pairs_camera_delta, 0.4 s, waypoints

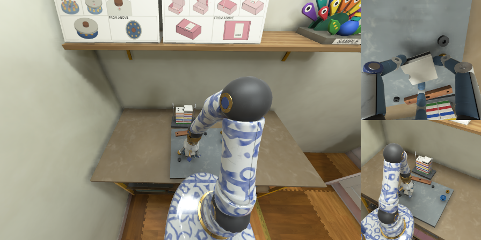R 56 201 759, -6 61 79, -75 -55 36, 62, tips 0 -41 147, 30 17 146, -34 22 147. Base. Camera 776, 0 -66 -75

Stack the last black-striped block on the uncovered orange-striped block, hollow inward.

position x=+0 y=-7 z=-8 rotation rx=-0.1 ry=+0.0 rz=+0.0 grip=-15 thumb thumb_x=+0 thumb_y=+7 thumb_z=-1 index index_x=-4 index_y=-1 index_z=-1 middle middle_x=+7 middle_y=-9 middle_z=-2
